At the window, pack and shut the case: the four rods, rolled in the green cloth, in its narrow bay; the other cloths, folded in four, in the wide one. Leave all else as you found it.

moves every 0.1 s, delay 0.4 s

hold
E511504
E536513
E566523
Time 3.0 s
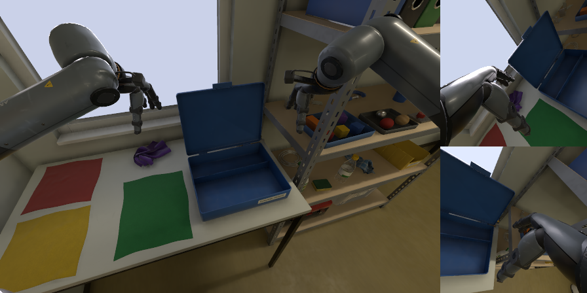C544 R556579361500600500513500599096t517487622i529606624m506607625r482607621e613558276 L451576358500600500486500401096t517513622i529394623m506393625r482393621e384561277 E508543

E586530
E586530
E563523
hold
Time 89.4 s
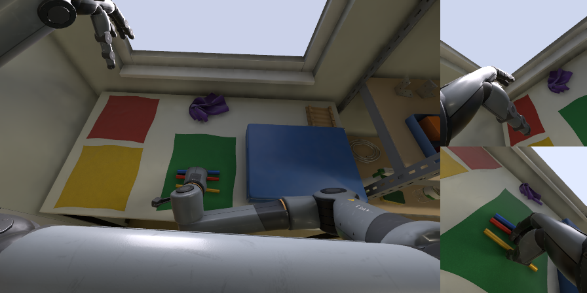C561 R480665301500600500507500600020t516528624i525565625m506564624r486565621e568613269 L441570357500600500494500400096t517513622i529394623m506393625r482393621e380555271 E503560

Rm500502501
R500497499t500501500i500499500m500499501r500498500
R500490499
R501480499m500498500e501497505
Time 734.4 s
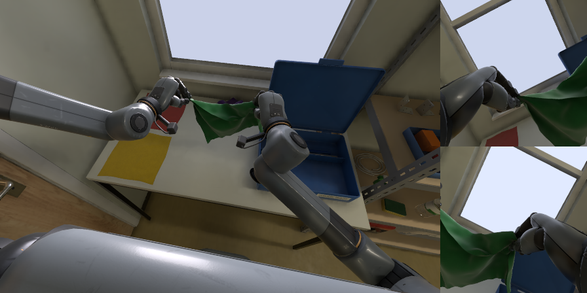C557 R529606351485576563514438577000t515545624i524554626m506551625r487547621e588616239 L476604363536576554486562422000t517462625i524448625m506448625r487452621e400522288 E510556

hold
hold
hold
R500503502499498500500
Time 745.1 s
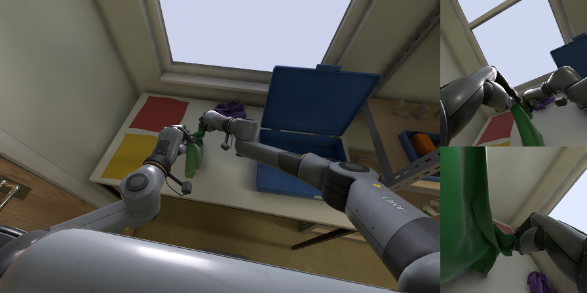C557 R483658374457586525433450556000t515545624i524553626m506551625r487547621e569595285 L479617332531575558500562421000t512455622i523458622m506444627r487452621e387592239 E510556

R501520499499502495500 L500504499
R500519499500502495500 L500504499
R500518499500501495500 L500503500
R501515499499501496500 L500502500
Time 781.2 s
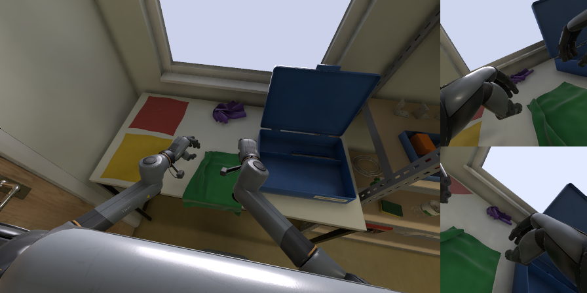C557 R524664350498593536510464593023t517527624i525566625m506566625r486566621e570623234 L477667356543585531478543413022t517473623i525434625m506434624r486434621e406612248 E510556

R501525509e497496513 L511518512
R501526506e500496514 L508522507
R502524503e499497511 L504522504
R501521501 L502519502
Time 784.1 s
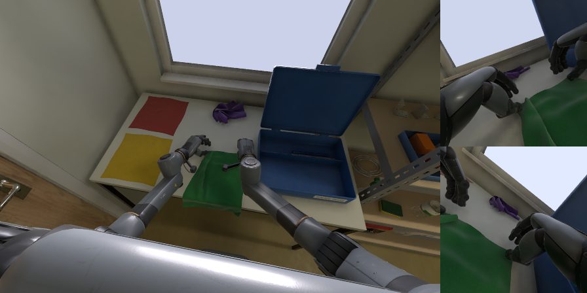C557 R525685365498593538509463592021t517528623i525566625m506566625r486566621e567619253 L486684370548582532477547415021t517471624i525434625m506434624r486434621e435623258 E510556

R504501504 L490503509
R504501504t497497500 L490503509t496504501
R504501505 L491503509t495504501
R504501505 L491504509t495505500
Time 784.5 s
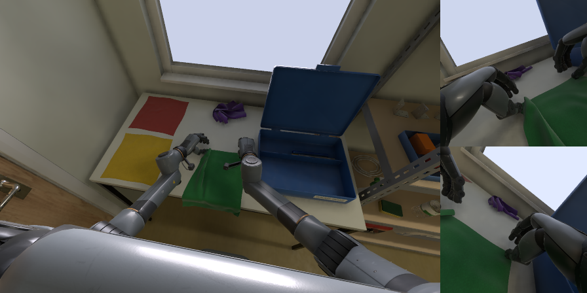C557 R526685366498593538509463592022t518528624i525566625m506566625r486566621e567618254 L484684373548582532477547415022t519472623i525434625m506434624r486434621e435622261 E510556

R503501505 L492504508
R503501505t499499500 L492504507
R502501504 L493503507t496506501
Rt500499500 L494503505t496507501
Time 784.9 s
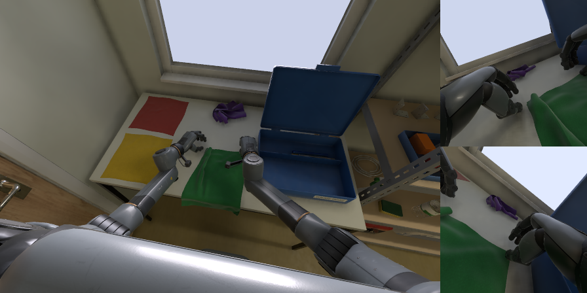C557 R528685368498593538509463592023t516527624i525566625m506566625r486566621e567618255 L480685376548582532477547415021t518471624i525434625m506434624r486434621e434621264 E510556

R501501502 L496504503
hold
hold
Rt500500501 Lt497507501
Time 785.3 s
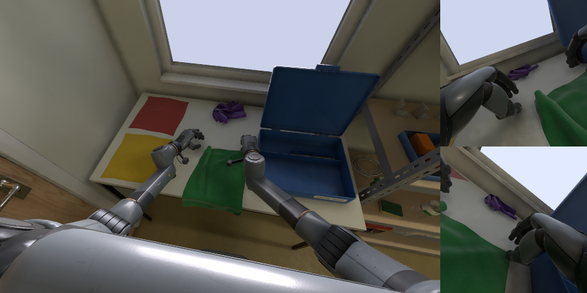C557 R529685370498593538509463592023t516527624i525566625m506566625r486566621e567617256 L478685379548582532477547415021t517471623i525434625m506434624r486434621e434620267 E510556

hold
Rt501500500
Rt501500500
Lt496508502
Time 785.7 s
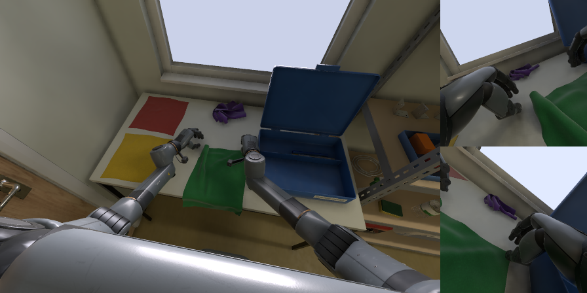C557 R530685370498593538509463592023t516526623i525566625m506566625r486566621e567617257 L477684380548582532477547415021t517472623i525434625m506434624r486434621e434620268 E510556

L499500501
L498499500498499502500
L496498498497498504500
Rt500499500 L495494497496498506500t499505500
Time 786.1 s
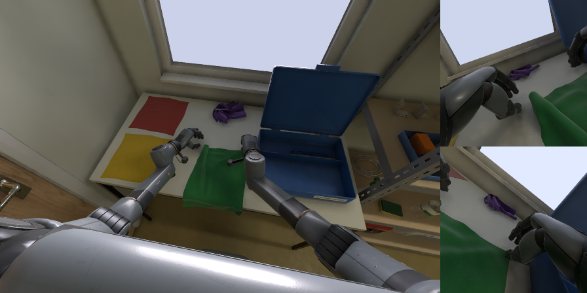C557 R530685370498593538509463592022t517527624i525566625m506566625r486566621e567617257 L477684380548582532477547415021t517472623i525434625m506434624r486434621e434620268 E510556

L496488496495498507500t500503500
L498485495494498509500t502497499
L500488491494498510500t503495499
L499494487493498511500t502495499e454450539
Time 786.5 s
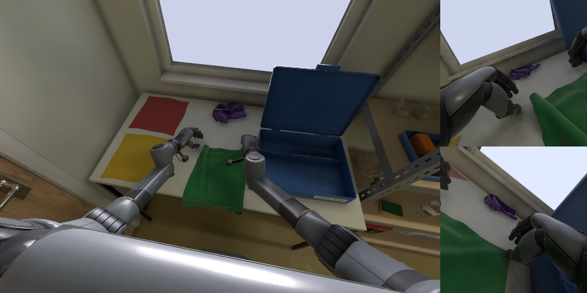C557 R530685370498593538509463592022t517528624i525566625m506566625r486566621e567617256 L477684380546583531477545414025t515475625i525434625m506434624r486434621e431619267 E510556

Rt500498500 L498499484492498511500e469449542
L497502482491498512500t501498500e482453538
L498501481491498513500e492462531
L499501480492498513500e497471524
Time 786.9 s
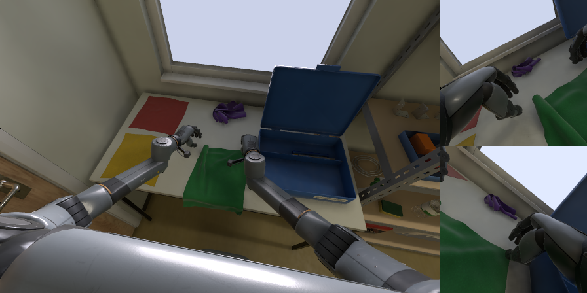C557 R530685370498593538509463592021t517528624i525566625m506566625r486566621e568617256 L475678377533591525475534409026t515476624i525434625m506434624r486434621e412608274 E510556

L501501480492499512500
L502500480493500511500
L503500481494500510500
L504501480494499509500
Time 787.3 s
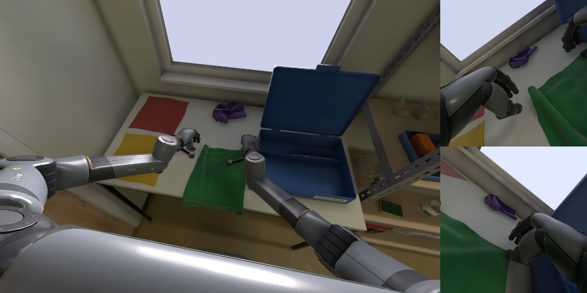C557 R530686370498593538509463592022t517528623i525566625m506566625r486566621e567617256 L474679369516598515474519405023t517473624i525434625m506434624r486434621e402590289 E510556

L504501481495500507500
L505506484
L506511488
L504514492
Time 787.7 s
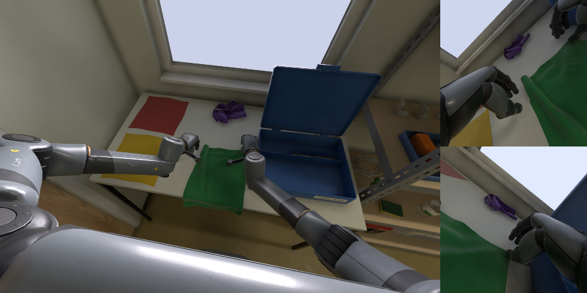C557 R530685370498593538509463592022t517528623i525566625m506566625r486566621e568617256 L473679360499600506474505404022t517473624i525434625m506434624r486434621e403582295 E510556

Rt499498501 L503513496
L502511498e506506501
L501508499
hold
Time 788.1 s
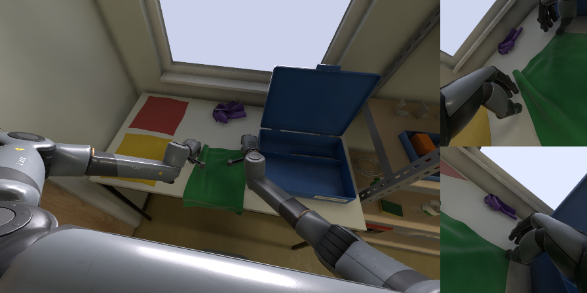C557 R530685370498593538509463592022t517528623i525566625m506566625r486566621e567617256 L474681354493600501474499403022t517473624i525434625m506434624r486434621e404583295 E510556

L500501500
Rt499497500 L500501500
R500501500
hold
